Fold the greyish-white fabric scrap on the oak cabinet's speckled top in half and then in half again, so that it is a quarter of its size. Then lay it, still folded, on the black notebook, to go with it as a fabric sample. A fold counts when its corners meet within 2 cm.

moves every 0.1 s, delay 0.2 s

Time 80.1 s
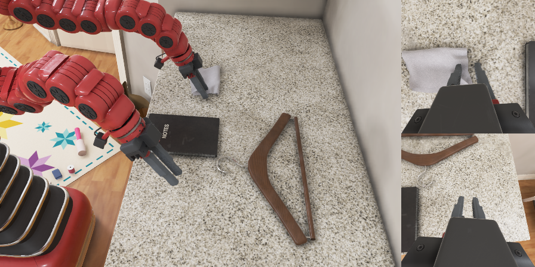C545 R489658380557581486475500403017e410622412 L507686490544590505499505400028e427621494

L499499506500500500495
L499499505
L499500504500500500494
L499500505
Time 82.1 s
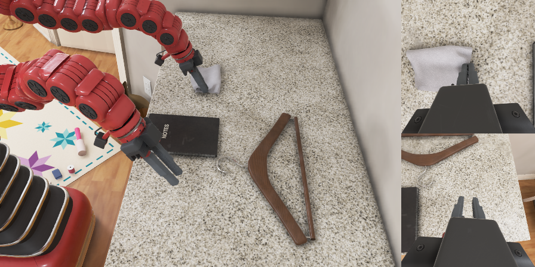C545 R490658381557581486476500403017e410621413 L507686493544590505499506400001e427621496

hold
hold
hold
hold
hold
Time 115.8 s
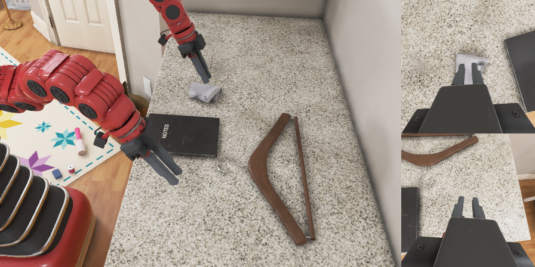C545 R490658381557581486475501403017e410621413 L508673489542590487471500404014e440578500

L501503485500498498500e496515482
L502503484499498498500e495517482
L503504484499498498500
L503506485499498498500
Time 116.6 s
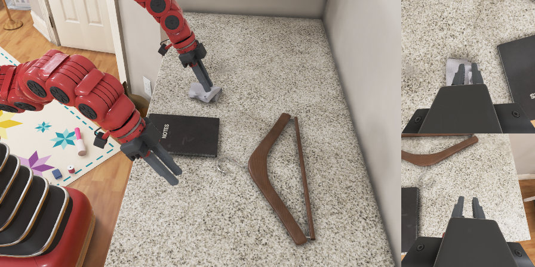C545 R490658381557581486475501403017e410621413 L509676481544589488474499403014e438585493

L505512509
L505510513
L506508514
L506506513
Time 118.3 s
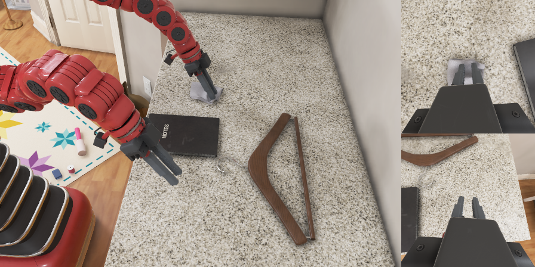C545 R489658381557581486475501403017e410621413 L513686486545588488474500403014e438601495

Le493524505
Le494523507
Le497518507
L494500501
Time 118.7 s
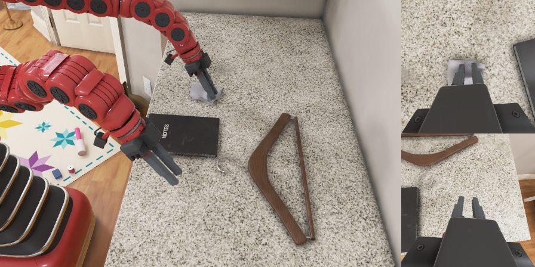C545 R490658381557581486475501403017e410621413 L513686486545588488475500403014e435609495

L487500502
L479500503499502500500
L470501504500503500500
L465500504500504500500
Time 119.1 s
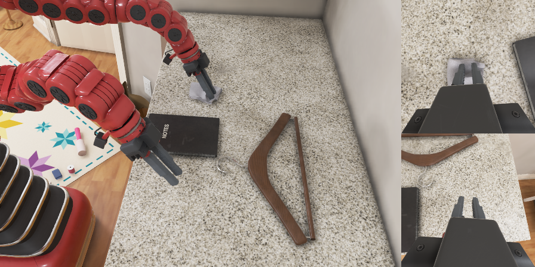C545 R490658381557581486475501403017e410621413 L511686486545588488475500403014e431616497

L461501504500504500500
L459501503499505500500
L459501504499505500500
L458501504499505501500
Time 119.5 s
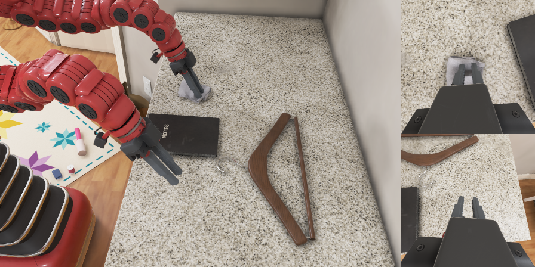C545 R490658381557581486475501403017e410621413 L501686487546588487471501404014e422627505

L459501504499505501500
L460501504
L462501503
L467501502500502501500
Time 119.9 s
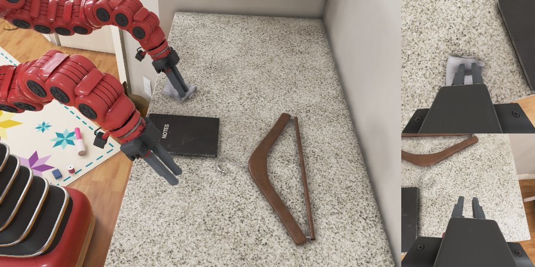C545 R490658381557581486475501403017e410621413 L488686489545588485466501406014e412634515

L472501502
L480501502
hold
hold
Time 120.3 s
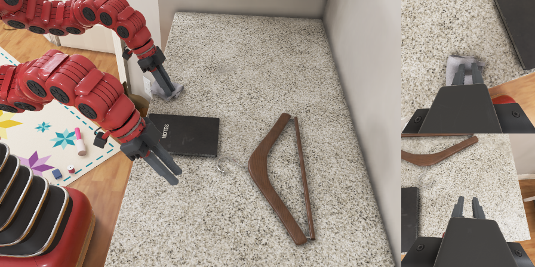C545 R490658381557581486475501403017e410621413 L478686489545588484465501406014e404638521

hold
hold
L495501501
L491501502
L488501502
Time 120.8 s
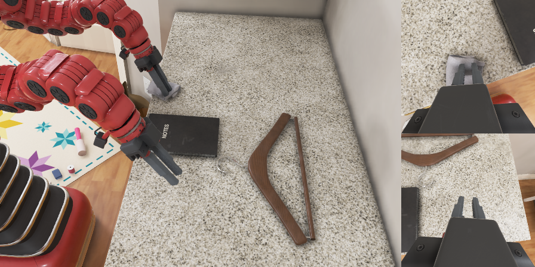C545 R490658381557581486475501403017e410621413 L476686489545588484464501407014e403638522

L487500502499499501500
L490494501497498500500
L494488501494495500500
L496482501490492498500
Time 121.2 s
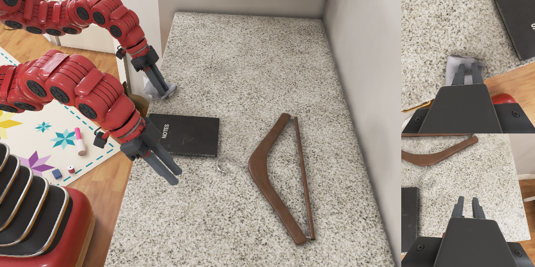C545 R490658381557581486475501403017e410621413 L473686490545588483465500406014e401639523

L495479501486488498500
L492478501483486497500
L491478501482484497500
L489481502482484496500
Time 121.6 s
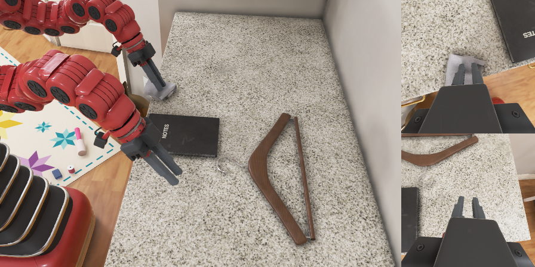C545 R490658381557581486475501403017e410621413 L472681490548585478474490404014e398640526

L487482501481484496500
L485484502481484496500
L484484503481484496500
L482486503481484496500
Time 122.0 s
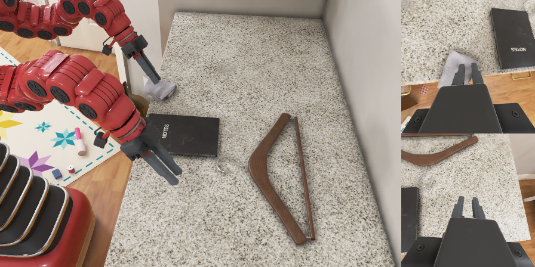C545 R490658381557581486475501403017e410621413 L468675490556578471490472404014e391643528

L481489504481484497500
L481489503481485496500
L479492504481484496540
L479494504481484496540
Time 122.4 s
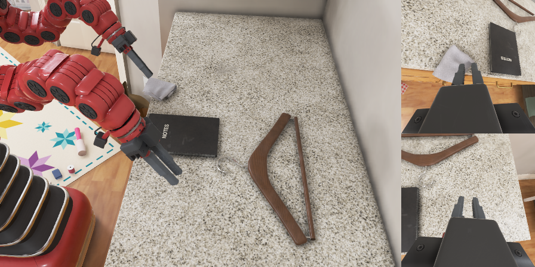C545 R490658381557581486475501403017e410621413 L463671491564569467505453412014e380648528

L478497505481484496540
L479499505481484496540
L478504506481484496535
L480505505481484496500
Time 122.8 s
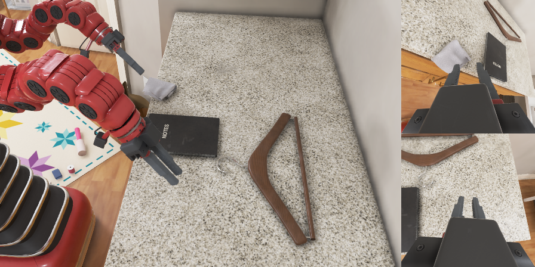C545 R490658381557581486475501403017e410621413 L456669492573560466517436425042e367654524

L481509506481484496500
L484510506481484496500
L486514506482484496500
L489517505482484496500
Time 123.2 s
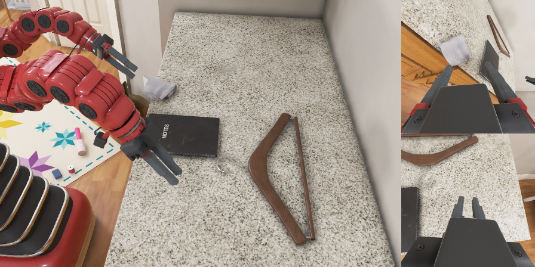C545 R490658381557581486475501403017e410621413 L450672494581550468526421444070e352658518

L492520505482483496500
L497520504482483496500
L500520504482483496500
L503520502482484496500
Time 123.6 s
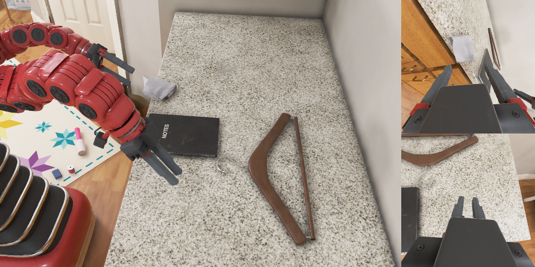C545 R490658381557581486475501403017e410621413 L447677496588540474531411467070e340661512

L504519501483485496500
L503513500488489497500
L501508500493493499500
hold
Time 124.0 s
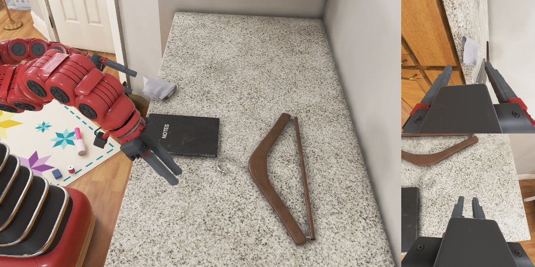C545 R490658381557581486475501403017e410621413 L449683496593532482531405490070e335664504

hold
hold
hold
hold
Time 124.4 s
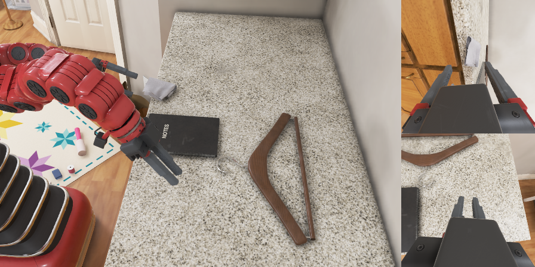C545 R490658381557581486475501403017e410621413 L449685496594531485531405495070e335664501

hold
L500499500
hold
hold
L499499500
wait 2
L508500500
L518502499
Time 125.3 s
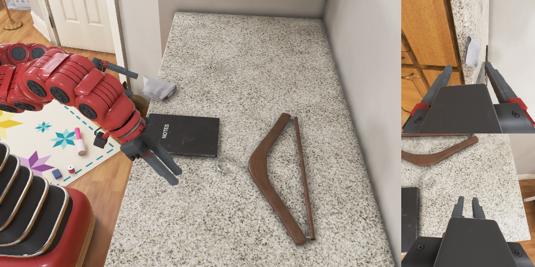C545 R490658381557581486475501403017e410621413 L449685496594531485531405495070e335664501

L527504498
L529506498
L527504498
L521502499500499500489
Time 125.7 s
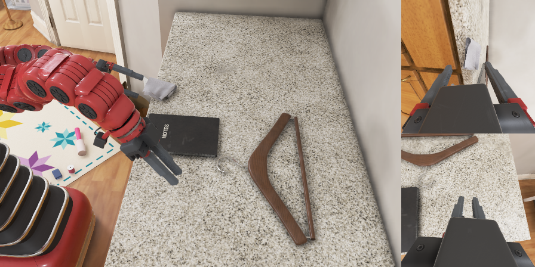C545 R490658381557581486475501403017e410621413 L453686495594531485531405495070e340665500

L513501499
L506498499500500500461
L502496500
L500495501500500500460
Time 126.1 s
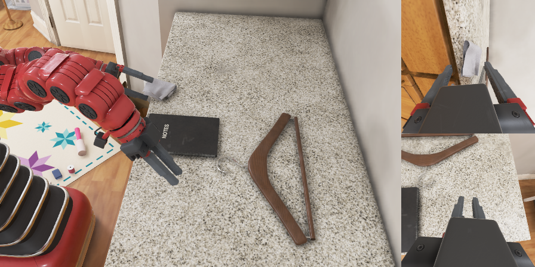C545 R490658381557581486475501403017e410621413 L462687495594531485530405495062e347666499

L500495501500500500460
L499496501
L499496500
L499497500
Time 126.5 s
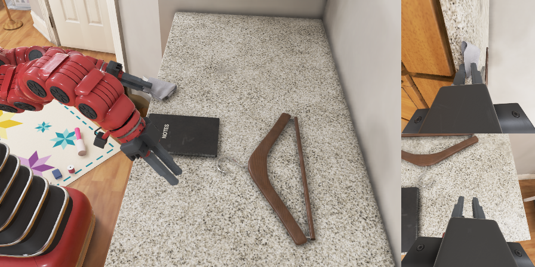C545 R490658381557581486475501403017e410621413 L462686495594531485531405495004e348665499

L499497500
hold
hold
hold
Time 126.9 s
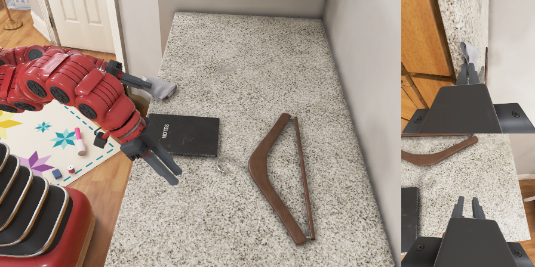C545 R490658381557581486475501403017e410621413 L462685495594531485531405495002e348665499

L499492500
L500483498
L502471495
L504462491
L509455484500501500500e516474472
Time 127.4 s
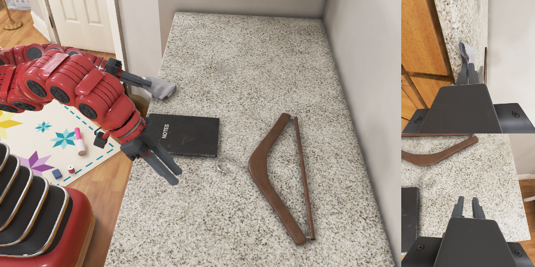C545 R490658381557581486475501403017e410621413 L462683494594531485531405495002e348664497

L512456476501503502500e522469469
L516458468501504504500e527466468
L518464462501505505500
L520471456501505505500
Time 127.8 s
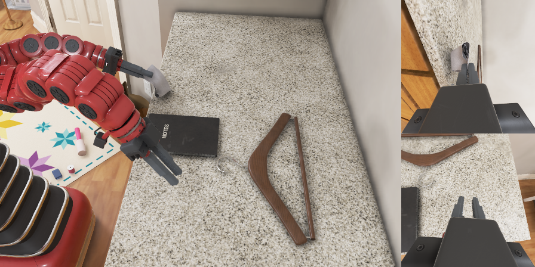C545 R490658381557581486475501403017e410621413 L465669489593532484532405494002e352656488

L521477452501505505500
L523482450501505505500
L524487448501505505500
L525491448501505505500e531485482
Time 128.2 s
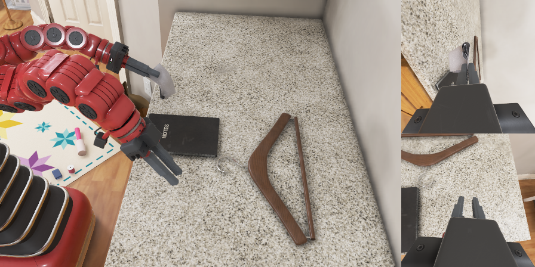C545 R490658381557581486475501403017e410621413 L471661477591537481536407491002e361645478

L524495448501505505500e532491487
L524499450501505505500
L523503451501505505500
L522504456500505504500
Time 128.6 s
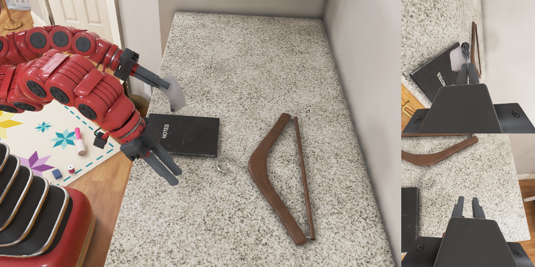C545 R490658381557581486475501403017e410621413 L480658457587544477542410487002e371638470

L519506461500505504500
L515506468500504503500
L512506475500503503500
L507505485
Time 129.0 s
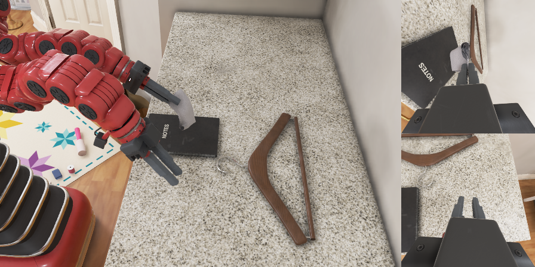C545 R490658381557581486475501403017e410621413 L487660444584548474545412485002e380635467

L503503493
hold
hold
hold
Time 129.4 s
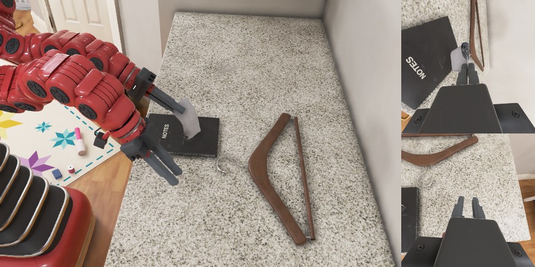C545 R490658381557581486475501403017e410621413 L490661437582550472547413483002e385634467

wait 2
L499506501
L499514501
L497521502500501501500
L495524504
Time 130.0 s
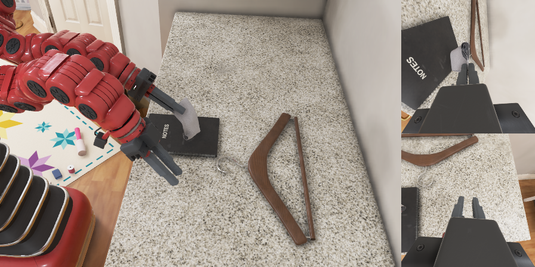C545 R490658381557581486475501403017e410621413 L490662437582550472547413484002e385635467

L491524506500501502500
L487522507501500503500
L484520509502500504500
L481519510502500505500
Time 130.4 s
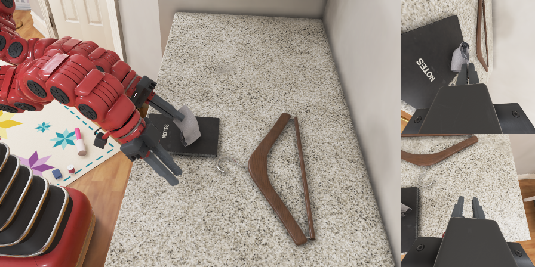C545 R490658381557581486475501403017e410621413 L489669438581551471548414483002e385638469

L480518511502500505500
L481516512502499505500
L484512511501499504500
L487510509501499503500
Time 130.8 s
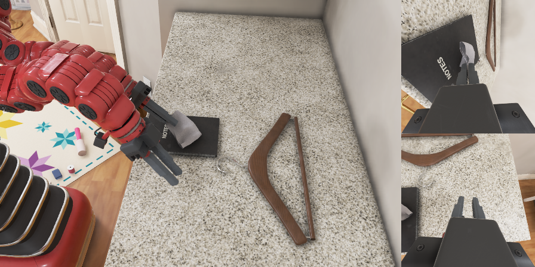C545 R490658381557581486475501403017e410621413 L485675440579554472551416482002e381641469

L490507505501500502500
hold
hold
L499500501500500501500
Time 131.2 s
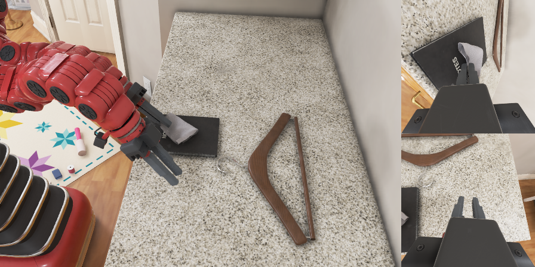C545 R490658381557581486475501403017e410621413 L480680444577558473555419481002e377642469

L499499501
hold
hold
hold
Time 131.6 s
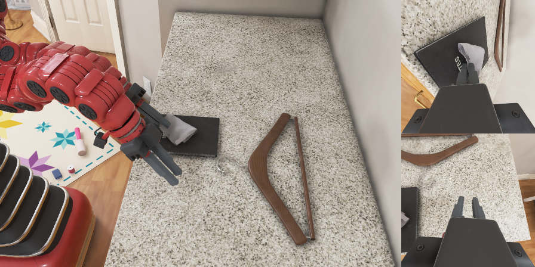C545 R490658381557581486475501403017e410621413 L479681444576559473555419480002e377642469

hold
L499500501
L499501501500500500510
L500500501500500500506
L501498500500500500508
L501496500
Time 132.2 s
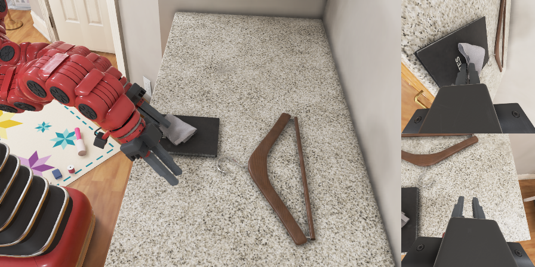C545 R490658381557581486475501403017e410621413 L479681444576559474556419481011e377642469

L501496500
L499496501
L496497502
L490497504
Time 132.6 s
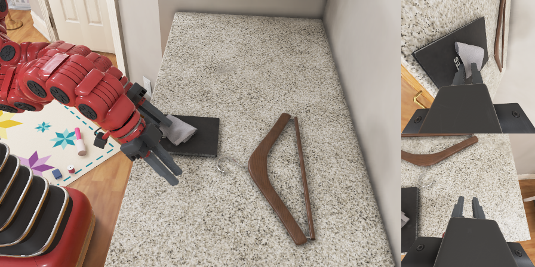C545 R490658381557581486475501403017e410621413 L480680444576559474556419481012e378641469

L485495506
L478491508
L471486511
L465479513e468497497
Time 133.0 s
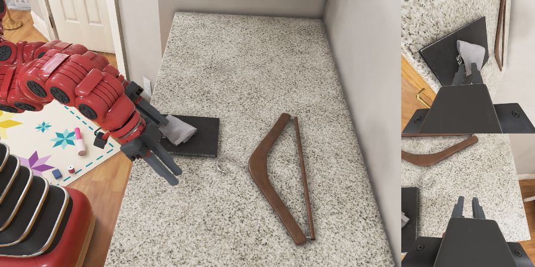C545 R490658381557581486475501403017e410621413 L477680445576559473556419480012e375641469

L462472515e466496498
L462469514
L466467513
L471470511
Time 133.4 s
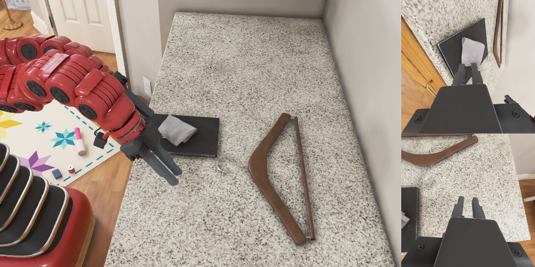C545 R490658381557581486475501403017e410621413 L467674448576559473556419480012e365640468

L477474508
L485482505
hold
L497494502
